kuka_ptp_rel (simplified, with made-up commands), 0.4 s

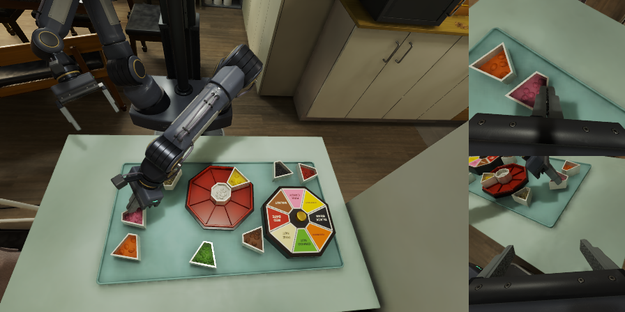R joints 9 -25 -8 130 25 46 111, 340 -231 911, 58 45 -68, 56 -82 -7, 110. L joints -17 51 17 69 -15 41 -29, 605 -107 828, 29 -51 -81, -87 -50 0, 2. Torso joints 320. Base. Camera 841 103 1479, -53 13 -84, 7 99 10

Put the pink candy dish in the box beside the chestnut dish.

L: PTP_REL {A1 -3.45, A2 -8.31, A3 -4.54, A4 4.72, A5 -0.62, A6 0.21, A7 10.14}
L: GRIP(0.0)
